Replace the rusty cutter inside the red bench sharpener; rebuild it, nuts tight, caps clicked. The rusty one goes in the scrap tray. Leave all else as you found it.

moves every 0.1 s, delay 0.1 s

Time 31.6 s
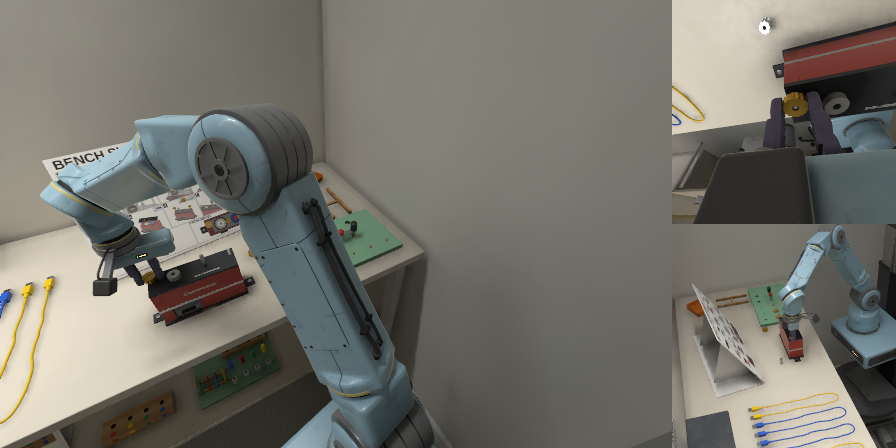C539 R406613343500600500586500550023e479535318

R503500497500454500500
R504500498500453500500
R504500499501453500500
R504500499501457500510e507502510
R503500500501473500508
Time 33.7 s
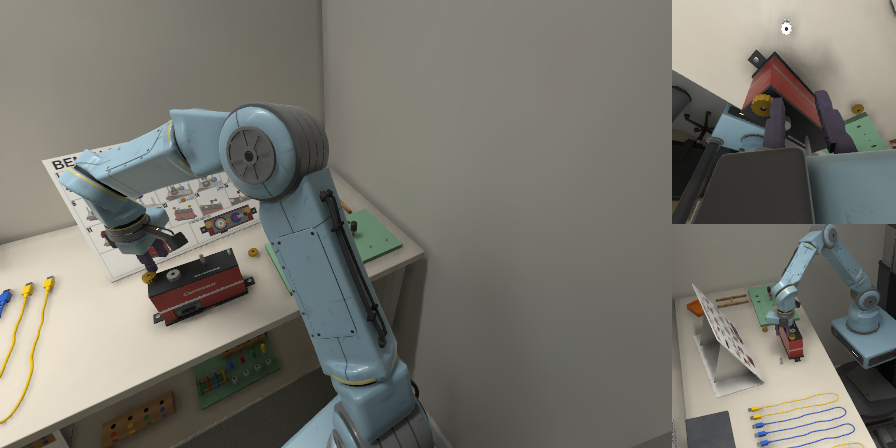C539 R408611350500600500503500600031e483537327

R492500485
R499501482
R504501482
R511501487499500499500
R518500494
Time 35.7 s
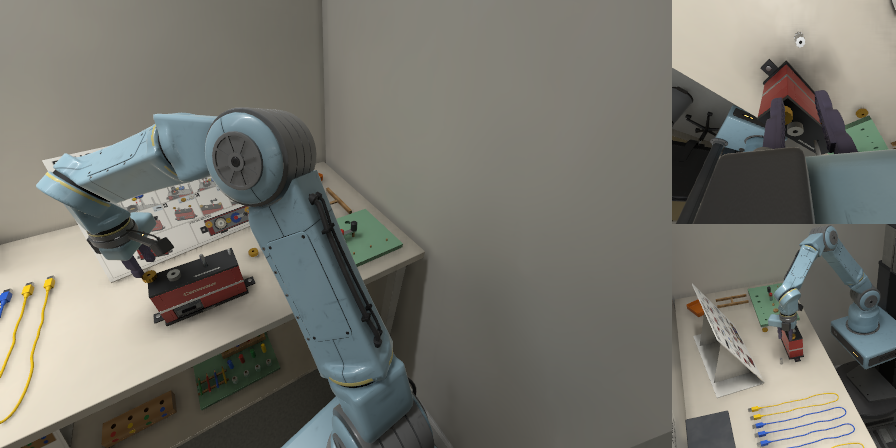C539 R404611345500600500503500600031e480537325

R518500493e514493496
R520500500
R517500504
R513500510
R509500517
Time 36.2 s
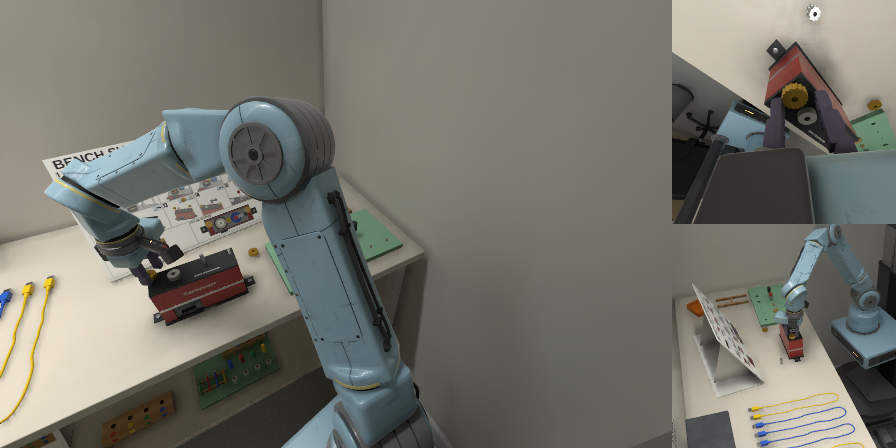C539 R411611341500600500503500600031e486534323

R503500522
R495500522
R489500512
R484500505
R481500500
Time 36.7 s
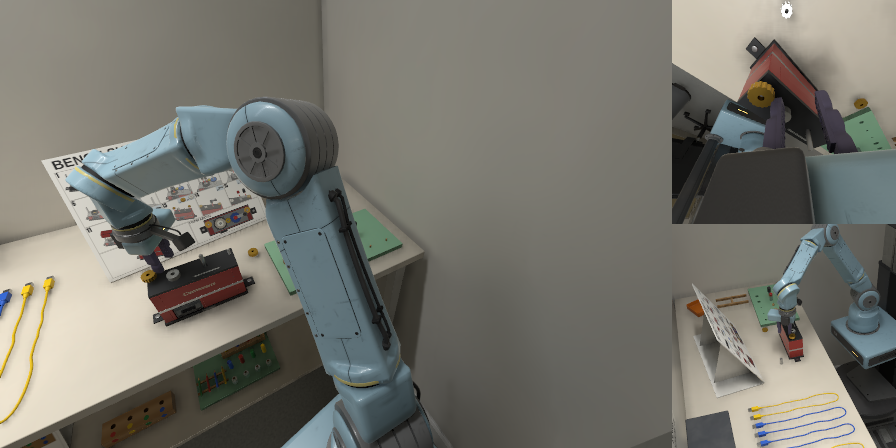C539 R411611349500600500503500600031e486535326

R482500497
R487501491
R493501485
R499501482
R504501482
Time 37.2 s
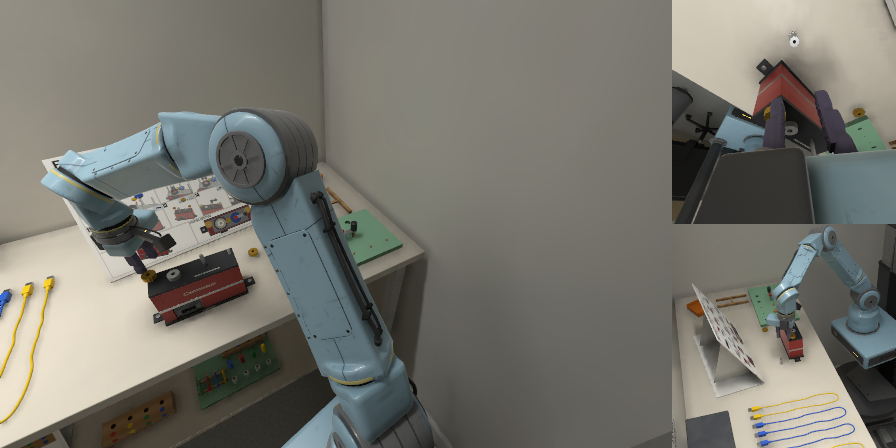C539 R404611347500600500503500600031e480538326

R511500487
R516500495
R512500500
hold
hold
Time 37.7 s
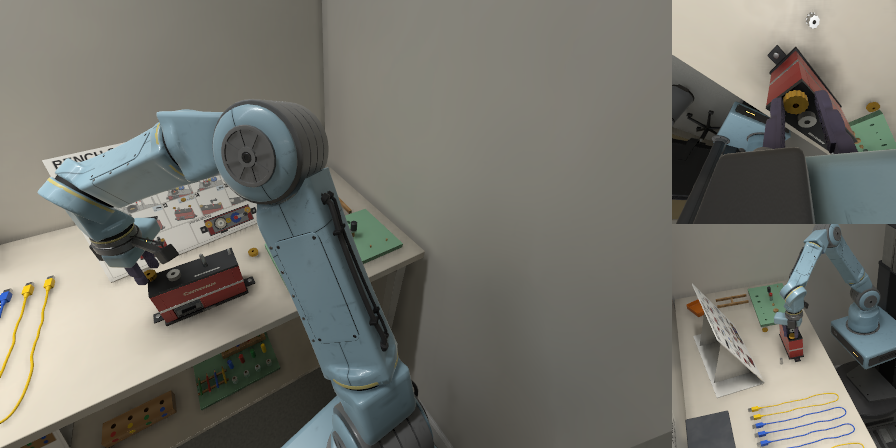C539 R408611341500600500503500600031e484535323

hold
R500503501
R500505500500500500486
hold
hold
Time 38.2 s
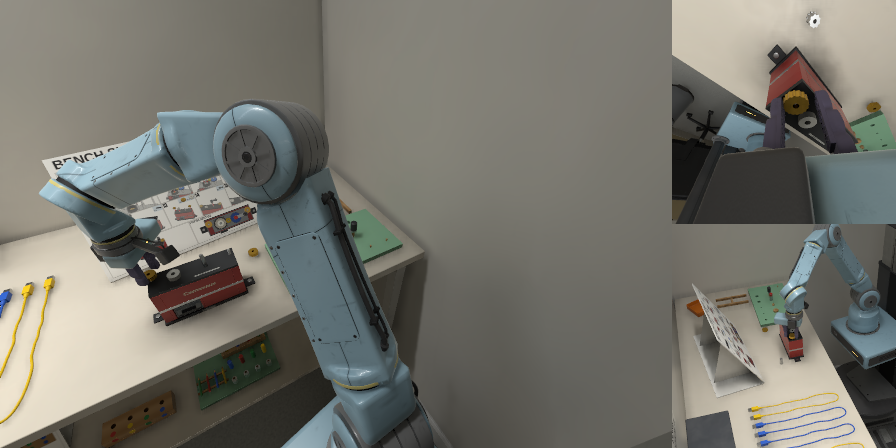C539 R408612341500600500503500600031e484535323

hold
hold
hold
R500501500500499500492
R501500500500492500500
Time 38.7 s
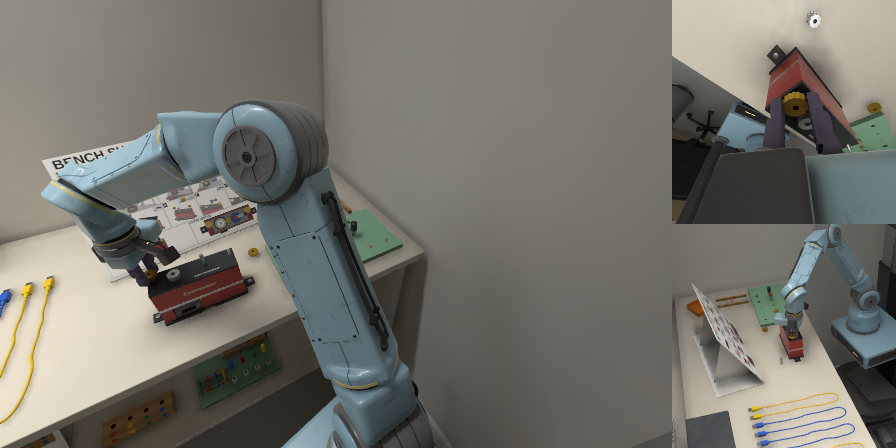C539 R408612341500600500503500600023e484535323

R502499500500485500500
R502498500500482500500
R502498500500481500500
R502498501501481500500
R502498501501482500500
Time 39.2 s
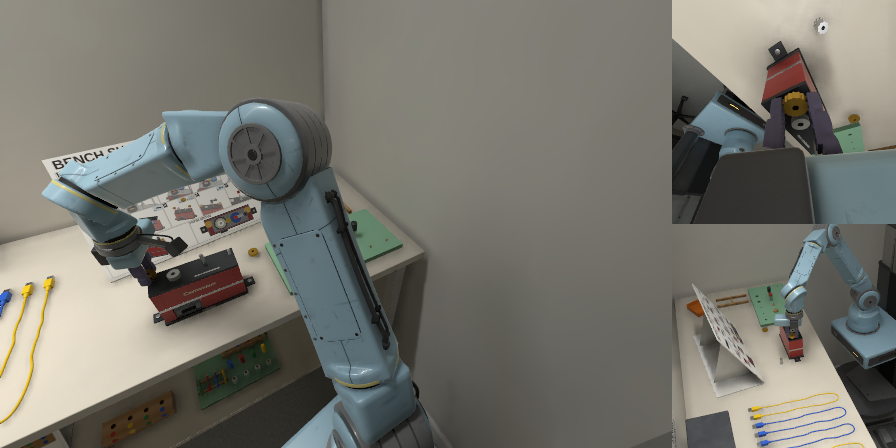C539 R409611341500600500477500597023e485535324

R501498500500488500500
hold
hold
R500500500
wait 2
R500494500
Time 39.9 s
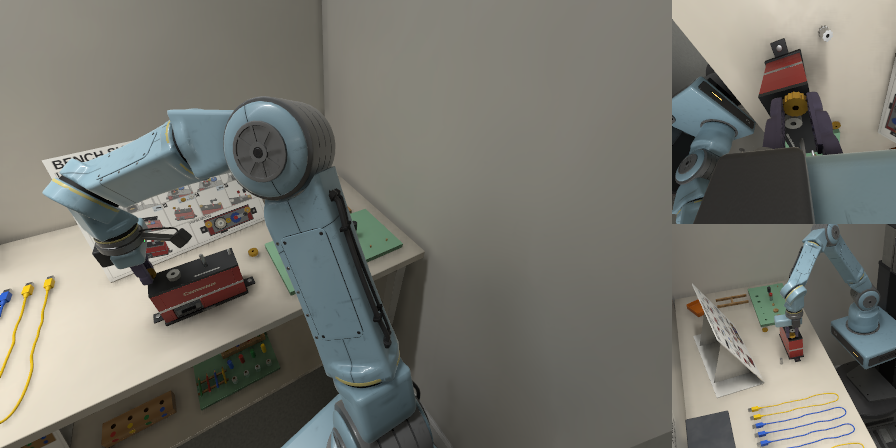C539 R410611341500600500460500592023e486535325

R499489501500503500500
R493491506500516500500
R486497512500531500500e487507505
R481503515500541500500e482511508
R480507517500546500500
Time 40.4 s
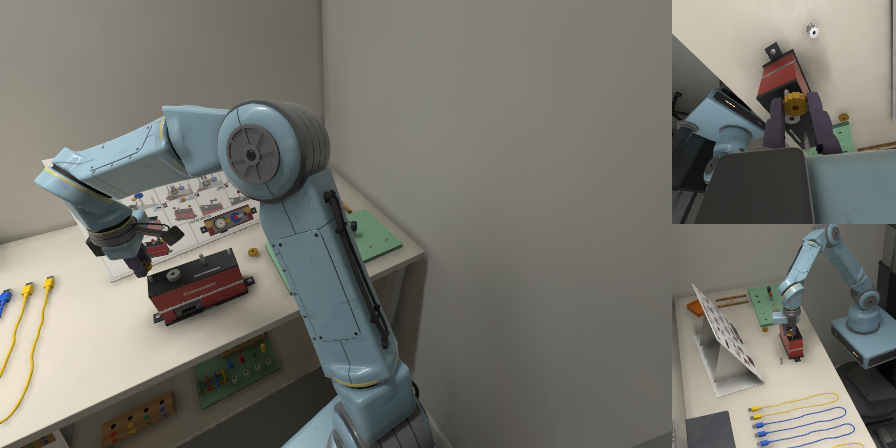C539 R407608344500600500484500599023e484536325

R479511517500549500500
R479513517500549500500
R479514517500549500500
R481515516500548500500
R482517515500548501500
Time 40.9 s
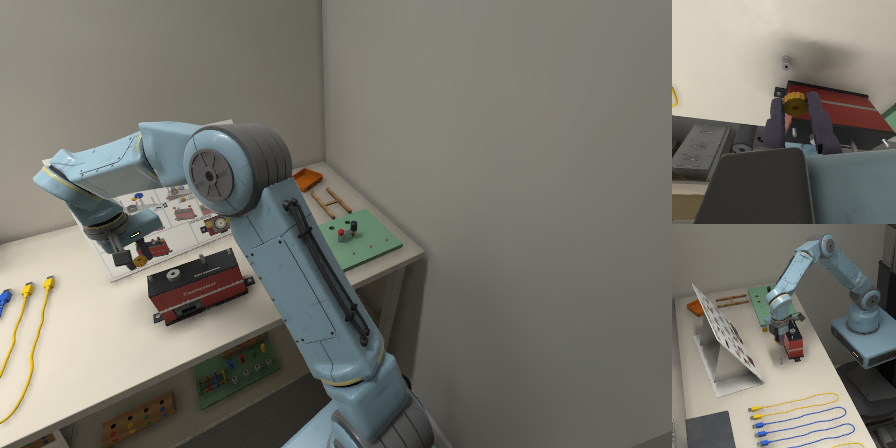C539 R396613353500600500567500574023e471543328

R482518514500548501500
R484520514500548500500
R485522512500549500500e481517504
R488525510500549500500
R491526508500547500500
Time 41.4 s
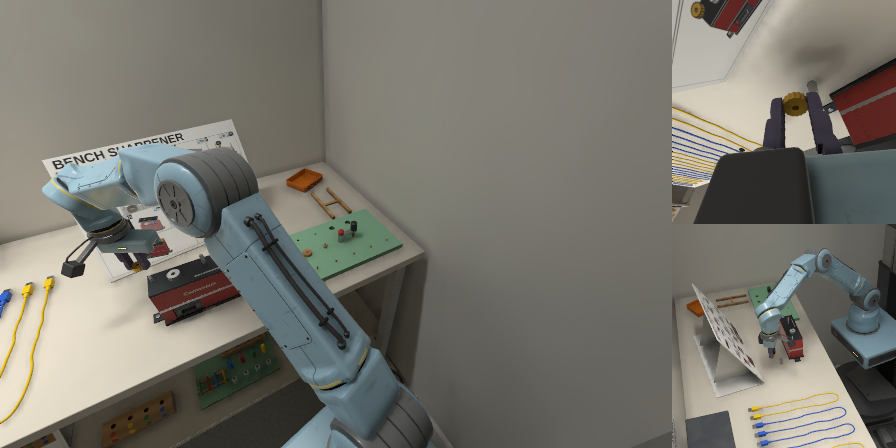C539 R386624361500600500600500492023e459552329

R494524505500542501500
R496521503500535501500
R499516501500520500500
R500512500500507500500
hold
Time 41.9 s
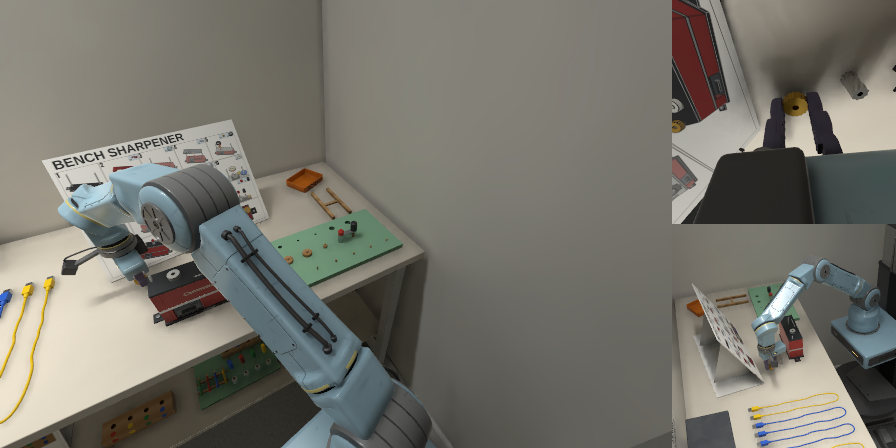C539 R383636363500600500572500431023e452558328

hold
R500500500
hold
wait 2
R500500500500500500510
R500500500500500500508
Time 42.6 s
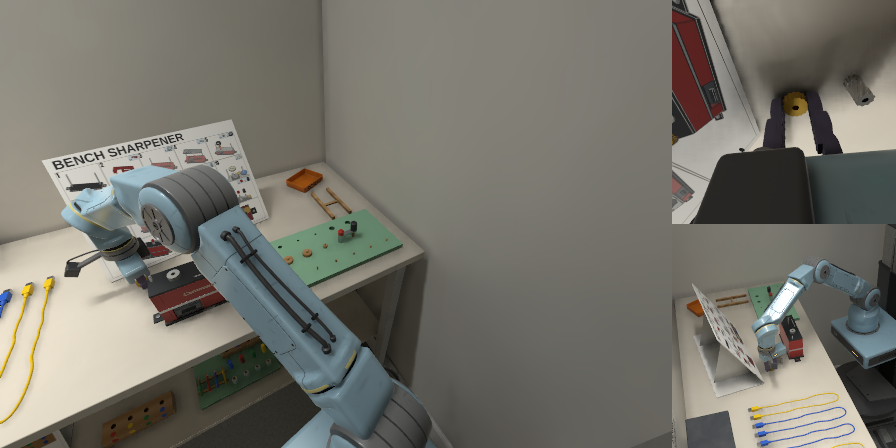C539 R384638363500600500572500430023e452558328

hold
hold
R499498500
R498493501
R498491502
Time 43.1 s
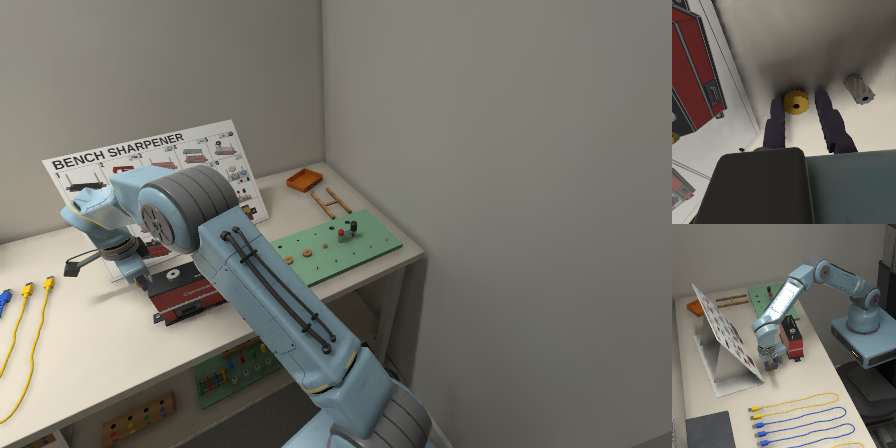C539 R383637363500600500572500430031e452558328

R499491501
R501485500500501500500
R502470500500503500500
R506457499500506500500
R512452498500507500500
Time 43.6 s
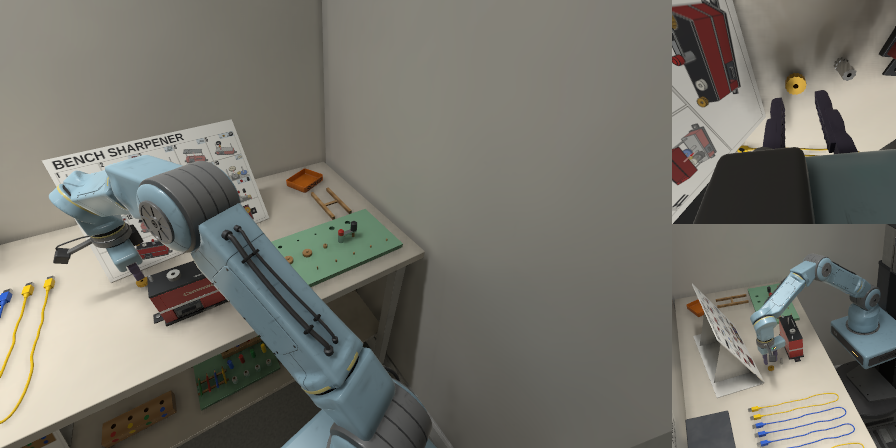C539 R384626364500600500569500428031e453556327

R521453497500507500535
R531459496500507500500
R540470494499508500500
R548481493499508500500
R551494492500507499500e541472485
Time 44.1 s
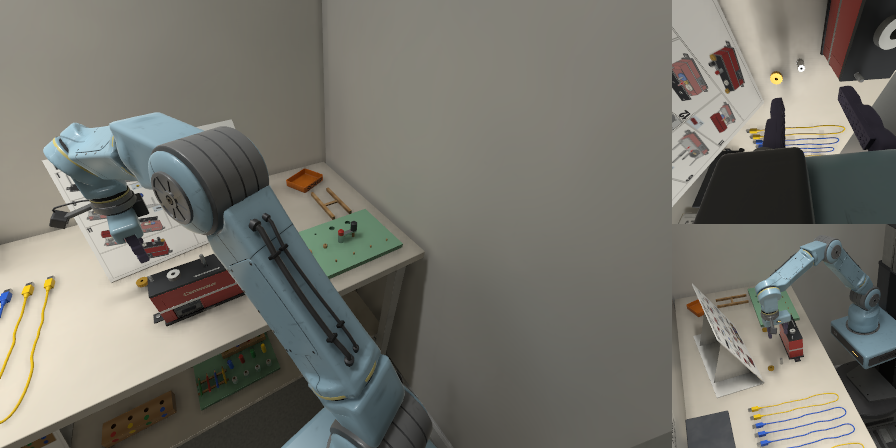C539 R399605361499600500558500419061e466542320

R553504492500507499500
R546511493500507500500
R533514495500505500500
R519511497500503499500
R508506500
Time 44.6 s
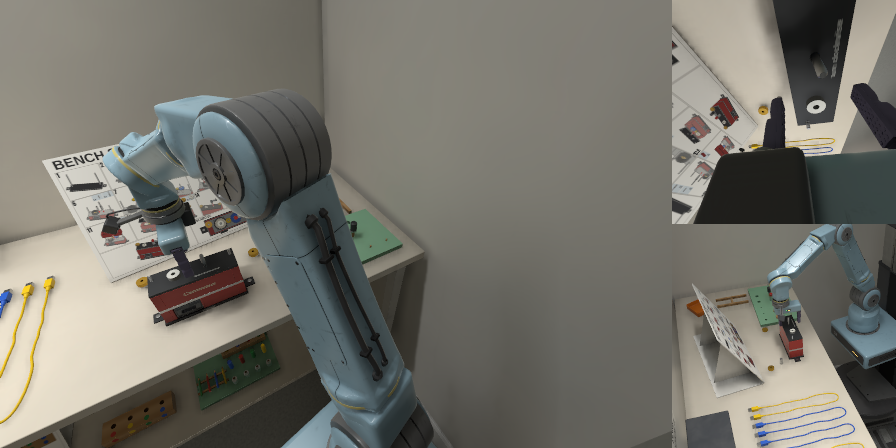C539 R422609358500600500549501413066e484530312

hold
hold
hold
hold
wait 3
R500509500
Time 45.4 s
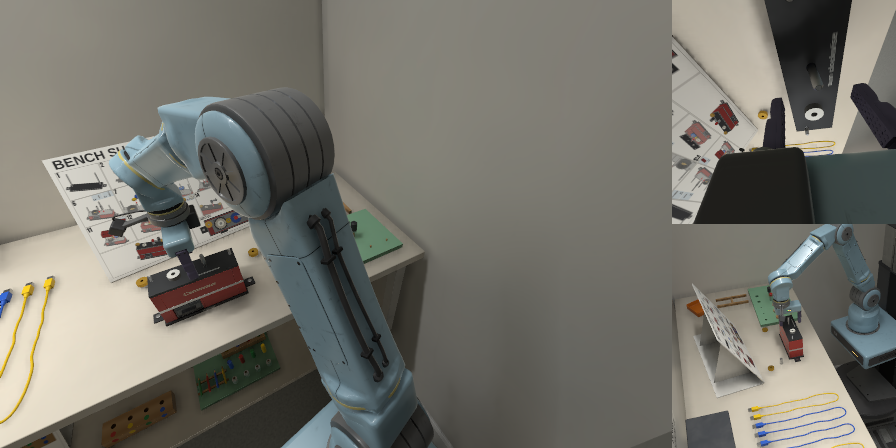C539 R423609358500600500548500413066e485530311

R499518500
R499522500
R500520499
R501514498
R501506498
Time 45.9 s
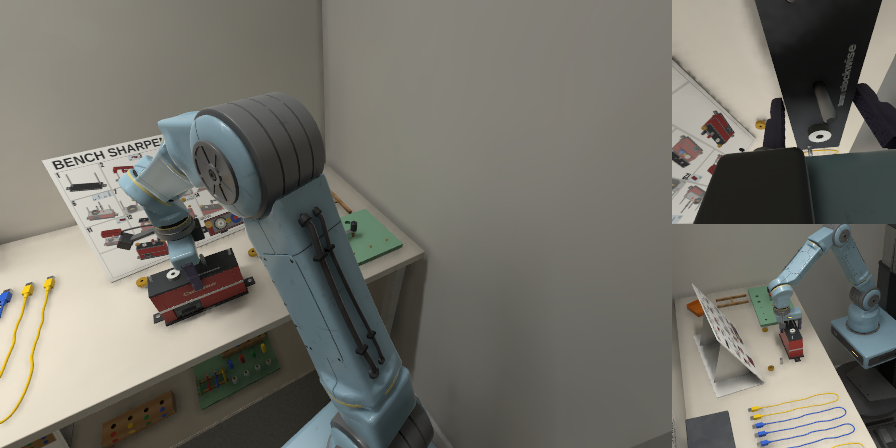C539 R423619357500600500549500413066e482531313

R501502499
hold
hold
R500499500500500500485
hold
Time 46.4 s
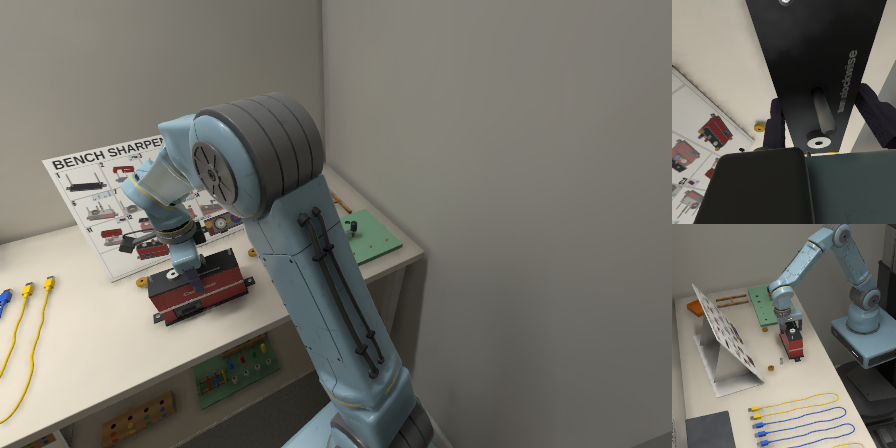C539 R423620357500600500548500413066e482532314

hold
hold
R500500500
hold
R500500500500500500490
hold
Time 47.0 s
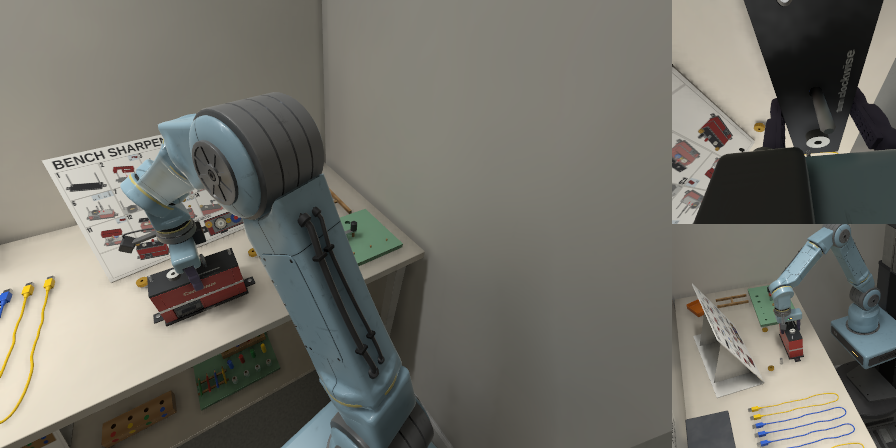C539 R423619357500600500548500413058e482532313

hold
hold
hold
R500495500
R500489500
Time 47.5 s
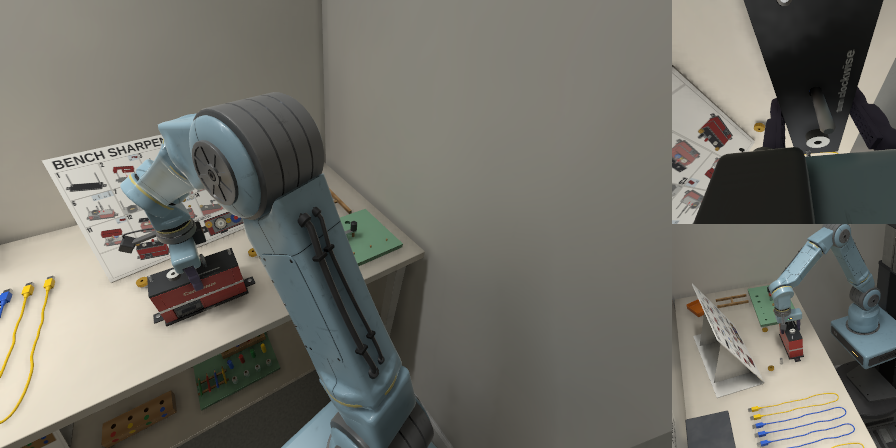C539 R423619357500600500548500413058e482532313

R500479500
R500472500
R500467500
R500466500
R500467500
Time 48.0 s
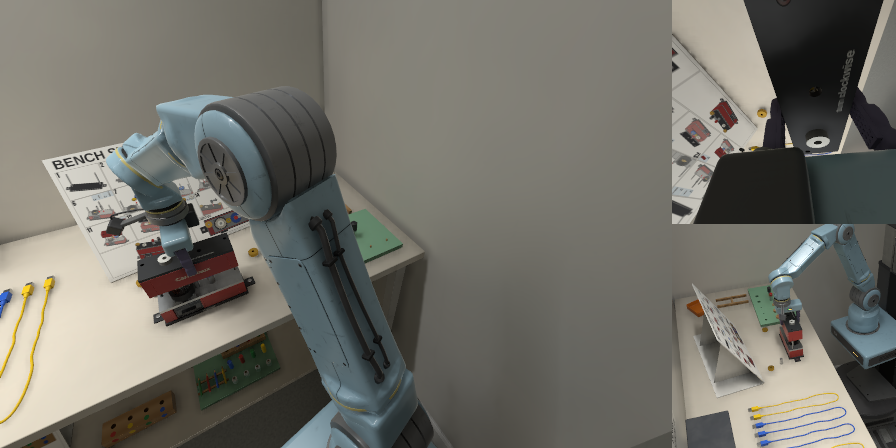C539 R423606357500600500548500413058e485530310

R499470503
R495478515
R491490530
R488507538
R488521537
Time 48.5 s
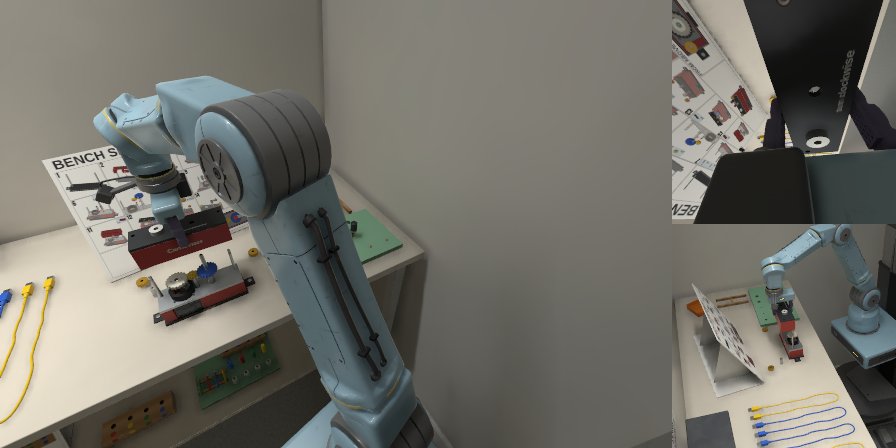C539 R421596366500600500548500412058e484531313

R490534530
R493543523
R495547515
R496548511e490515519
R498542507
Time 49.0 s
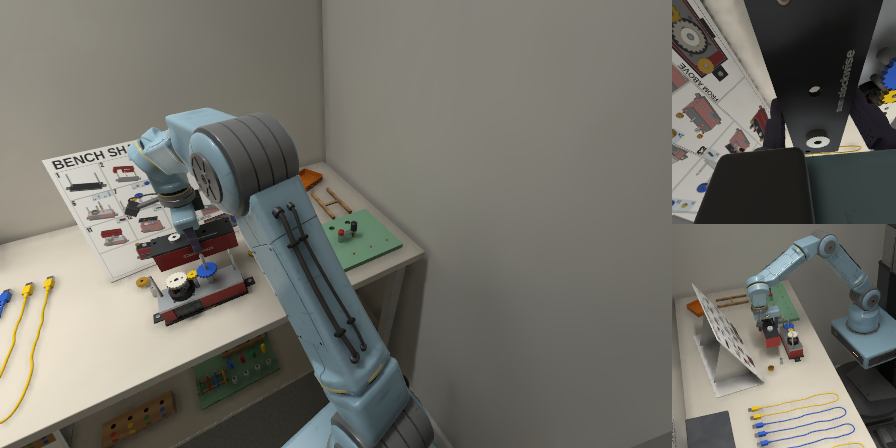C539 R417617379500600501548500413058e475540325

R499536505
R499524501
R500514500
R500505499
hold
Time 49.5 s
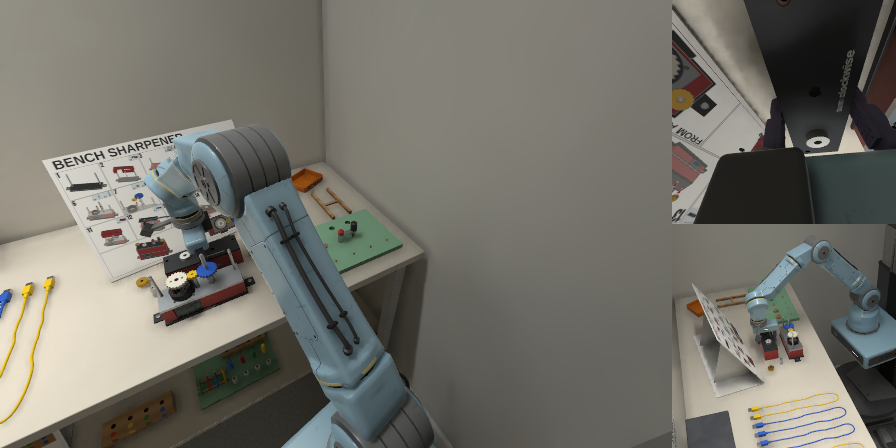C539 R416631381500600501549501413058e471545331

hold
hold
R500500500499500501510
R500500499499500500508
R500501499500500500500
R500501500
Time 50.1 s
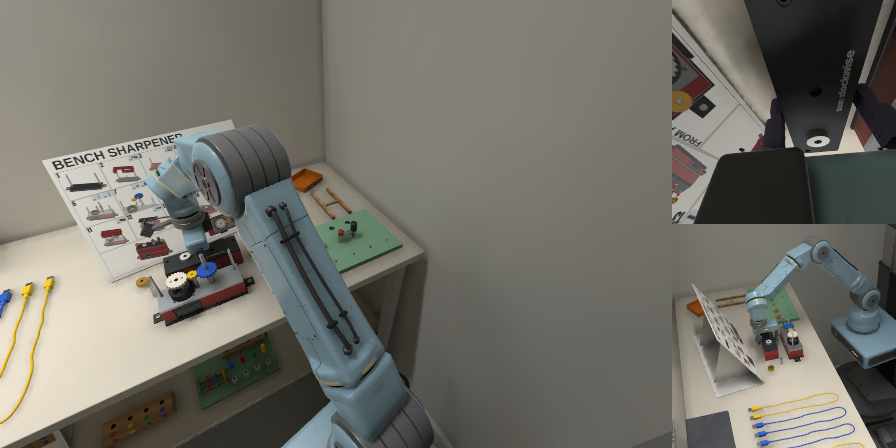C539 R416631381500600500549500413066e471545331

R501500500
R500496501
R499491502
R499485502
R499479500
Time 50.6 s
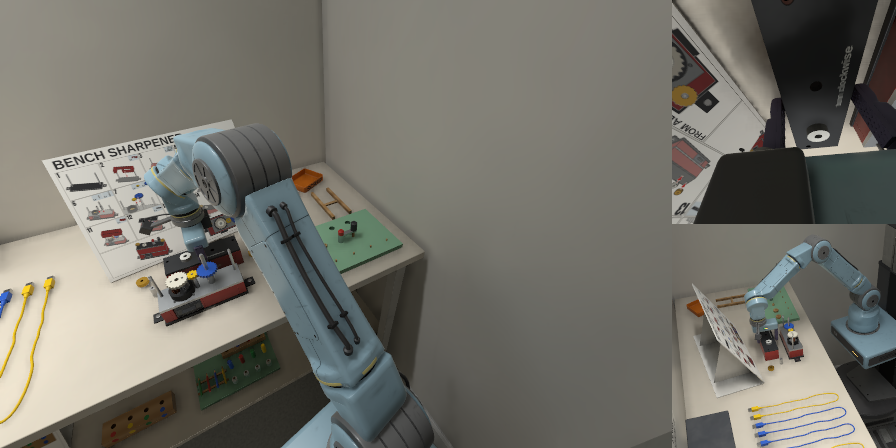C539 R416629381500600500549500413066e471545331

R500470494
R501464487
R501466472
R501475458500500500478
R502487449
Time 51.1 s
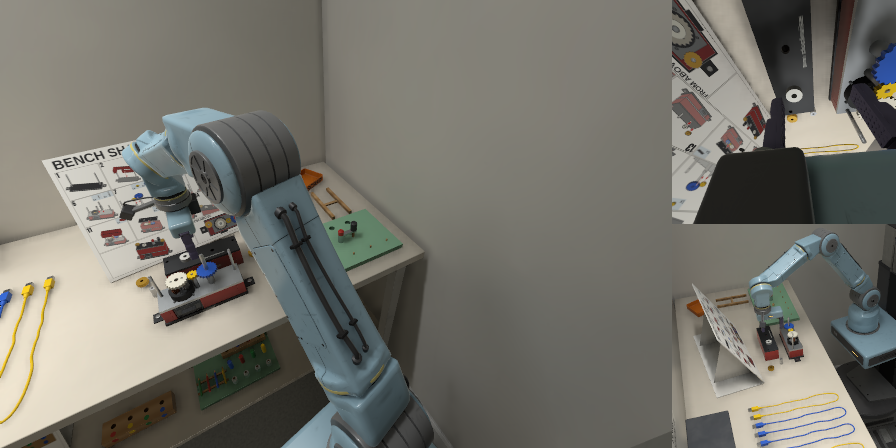C539 R416613373500600500549500413066e475539324

R503497449
R502505458
R501508471
R501507487
R500502496
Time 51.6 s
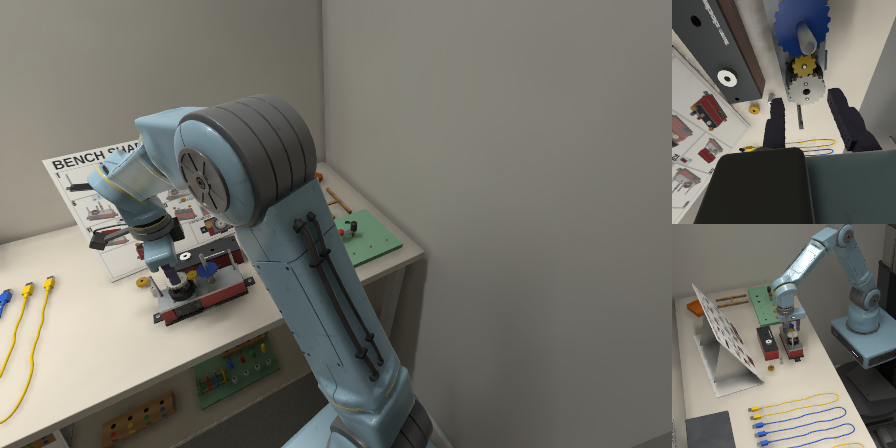C539 R417613351500600501548501413044e481531310

R500500500
hold
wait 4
R499508500
R499516500
R500513499
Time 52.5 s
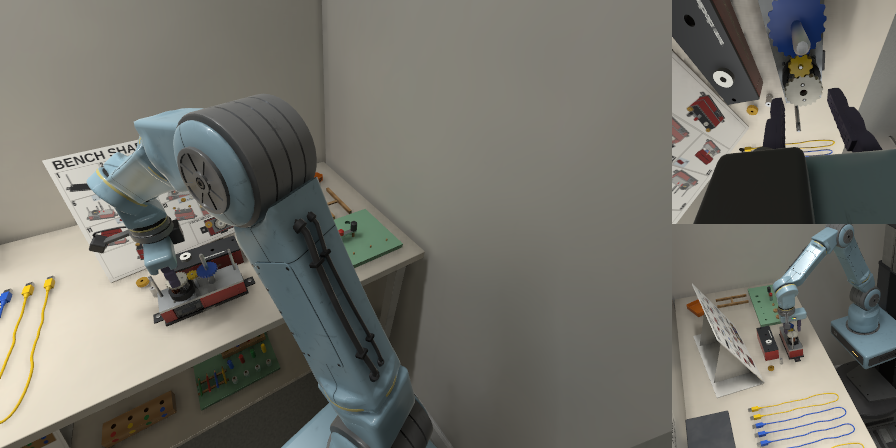C539 R416614351500600500548500413044e480531310

R502505497
hold
hold
hold
R500500500500500500487
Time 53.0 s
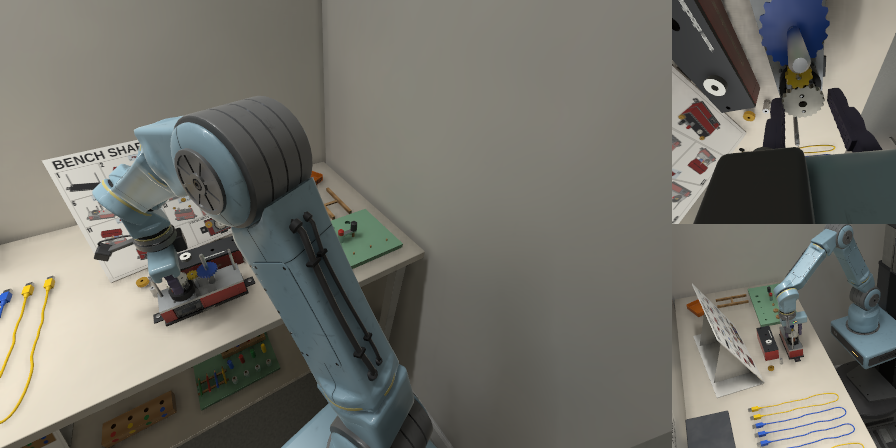C539 R417618350500600500549500413044e480532311

hold
hold
hold
hold
R500500500500500500492
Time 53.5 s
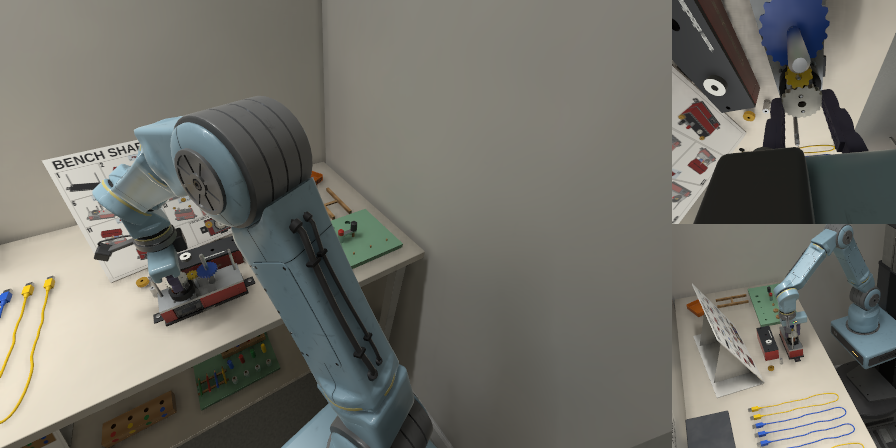C539 R417618350500600500549500413037e480532311

hold
hold
R500494500
R499487503
R495485516
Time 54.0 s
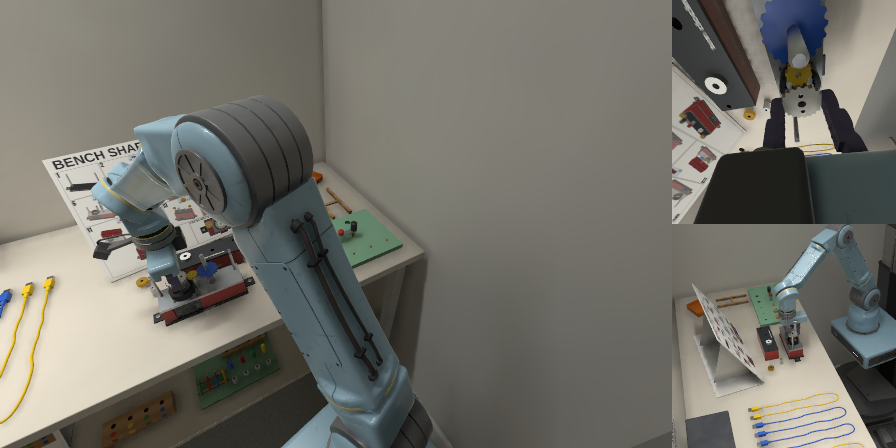C539 R417616350500600500549500413036e480532311

R490489531
R487500542e485517528
R486511545
R488522540
R490526527
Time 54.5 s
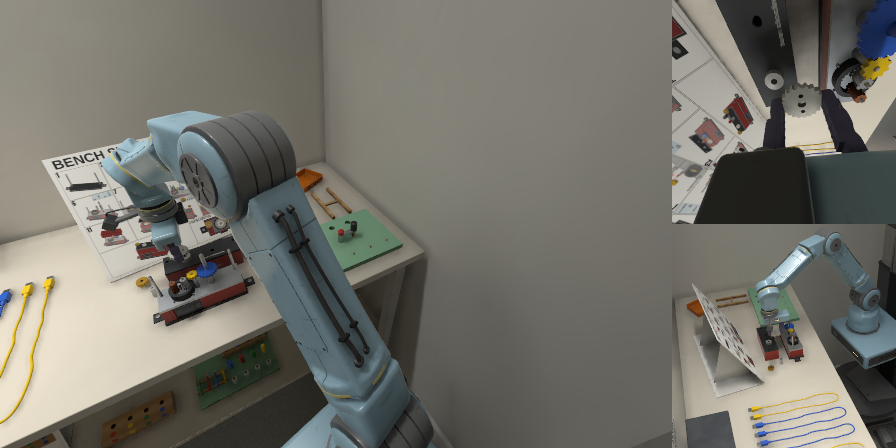C539 R411616369500600500549500413036e474538320

R495521514
R499514504
hold
R500503500
hold
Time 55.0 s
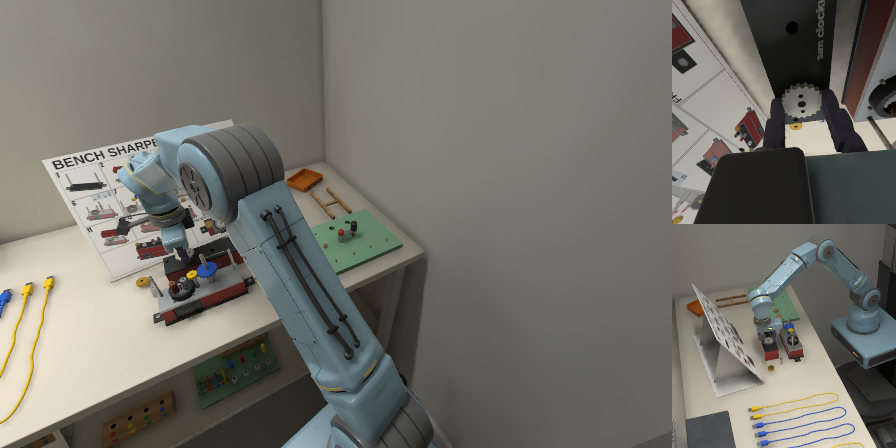C539 R409624375500600500549500413036e470544327

hold
hold
R500500500500500500510
R500500500500500500508
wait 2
R500499500
